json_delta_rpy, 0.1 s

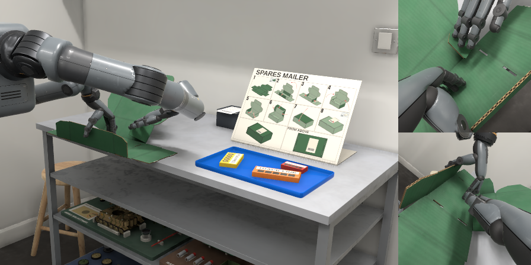R 523 -196 838, 1 11 -99, -2 99 11, 27, tips 58 103 74, 33 143 96, 6 151 103, -22 146 96. L 434 -16 836, -29 3 -96, -95 11 29, 96, tips 17 9 122, 29 -106 123, 6 -107 124, -18 -107 121. Base. Camera -569 -1278 1307, 75 60 -28, 63 -78 2

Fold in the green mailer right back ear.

{"right": {"position": {"x": -4.2, "y": -1.6, "z": 15.3}, "ring": {"ring_x": 0.0, "ring_y": -0.9, "ring_z": 0.9}}}
